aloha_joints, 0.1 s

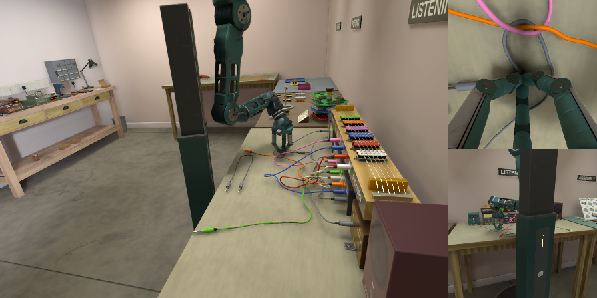R joints -38 -19 115 -41 -96 -92, 270 55 16, 1 -1 -100, -59 81 -2, 0, tips 0 -6 153, 6 4 151, -7 4 153. Torso joints 811. Base. Camera -30 -1035 505, 3 92 -38, 99 -7 -10
[-0.669, -0.333, 2.014, -0.719, -1.675, -1.614, 0.00, 0.000, -0.006, 0.153, 0.006, 0.004, 0.151, -0.007, 0.004, 0.153, 0.811, 0.000, 0.000, 0.000]

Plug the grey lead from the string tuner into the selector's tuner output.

[-0.670, -0.333, 2.009, -0.710, -1.676, -1.610, 0.14, 0.000, 0.017, 0.139, -0.016, -0.009, 0.134, 0.019, -0.011, 0.133, 0.811, 0.000, 0.000, 0.000]
